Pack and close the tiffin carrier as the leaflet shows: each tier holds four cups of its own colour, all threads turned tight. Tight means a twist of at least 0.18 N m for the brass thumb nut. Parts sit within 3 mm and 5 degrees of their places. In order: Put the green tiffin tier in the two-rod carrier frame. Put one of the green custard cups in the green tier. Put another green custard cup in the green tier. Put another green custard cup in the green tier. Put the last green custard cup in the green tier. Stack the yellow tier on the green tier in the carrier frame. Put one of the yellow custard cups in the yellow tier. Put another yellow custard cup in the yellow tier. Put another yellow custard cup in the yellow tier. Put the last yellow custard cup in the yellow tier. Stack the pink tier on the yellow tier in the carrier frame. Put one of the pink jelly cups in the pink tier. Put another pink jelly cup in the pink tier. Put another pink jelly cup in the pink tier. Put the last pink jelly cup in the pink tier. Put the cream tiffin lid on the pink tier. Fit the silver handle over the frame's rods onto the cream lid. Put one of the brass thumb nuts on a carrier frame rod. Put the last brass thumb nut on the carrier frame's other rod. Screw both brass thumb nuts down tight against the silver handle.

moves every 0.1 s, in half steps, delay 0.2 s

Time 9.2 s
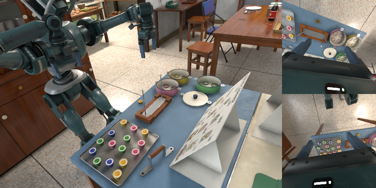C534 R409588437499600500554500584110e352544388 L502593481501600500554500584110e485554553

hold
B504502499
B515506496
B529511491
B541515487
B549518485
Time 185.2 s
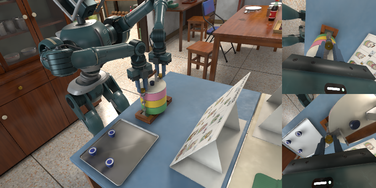C534 R489621433500600500588500547026e429554389 L515621464502600500577499436026e523535533

R497500499500616500500 L500500500500614500500
R497500499500616500500e500478509 L500500500500614500500e509518505
R497500499501616502500 L500500500500614500500
R497500499501616502500 L500500500500614500500
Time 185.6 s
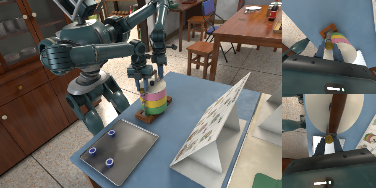C534 R490621433500600501593500464026e429551390 L515621464502600500501500400026e527541535

R498500501499616503500e502476513 L501500502500614500500
R498500501499616503500 L501500502500616500500
R498500501501616502500 L501500502500616500500e505514502
R498500501501616502500 L501500502500614500500
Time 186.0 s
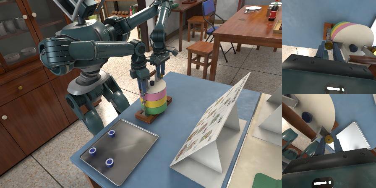C534 R490621433500600501532501405026e429546392 L515621464501600500424501434026e529545536

R496500502501616502500e501472515 L501500502500614500500
R496500502501616502500 L501500502500614500500
R498500501501614502500 L501500502500614500500
R498500501501614502500 L501500502500614500500e504514498
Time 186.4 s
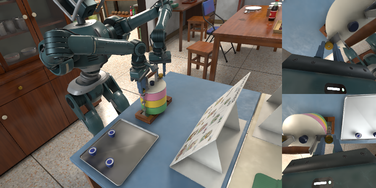C534 R489621433499600501448501415026e429541395 L515621464501600500401501516026e530549537

R499500503500616500500 L501500502502614499500
R499500503500616500500e503464530 L501500502502614499500
R499500503501614502500 L501500502500616500500
R499500503501606502510 L501500502500608500510e503510501
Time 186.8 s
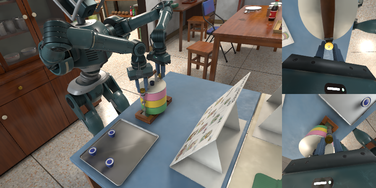C534 R489621433500600501401500486026e429535399 L515621464501600500449500586026e531552537

R499500503501566502509 L501500502500566500509
L500500500500522500500
R502500499500504500500
R499500498500492500500 L500500500500492500500
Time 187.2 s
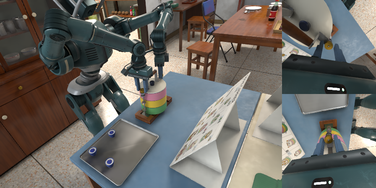C534 R489622433500600501416499554035e430529404 L515621464501600500518500598036e532555538

R500500500500450500500 L500500500500450500500
R500500500500408500500 L500500500500408500500e496488497
R499500498500390500500 L499500498500390500500
R499500498499386498500 L499500498500386500500
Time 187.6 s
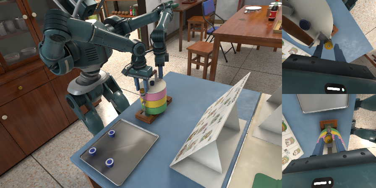C534 R489621433500600501409499541035e430531403 L515621464501600500504500600035e532554537

R500500500499386498500 L500500500500384500500e495484498
R500500500500386500500 L500498500500386500500
R500500500500386500500 L500498500500386500500
R500500500499386498500e500520487 L500500500500386500500e493482499
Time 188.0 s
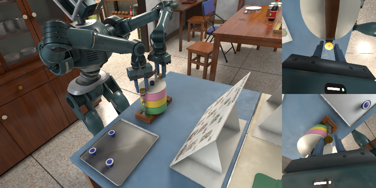C534 R489621433499600501409500459035e429537397 L515621464501600500427500568035e531551537

R500500500499386498500 L500500500500386500500
R500500500500386500500 L498500501499386498500
R500500500500386500500 L500500500499386498500e492480497
R500500500500386500500 L500500500500386500500
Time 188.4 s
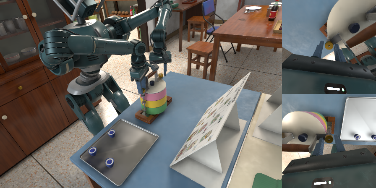C534 R489621433499600501473501404035e429543394 L515621464501600500401501488035e530548536

R499500498500386500500 L500498500500384500500
R502500499500386500500e499516494 L500500500500384500500e491478495
R502500499499386498500 L500500500500386500500
R500500500499384498500 L499500498500386500500
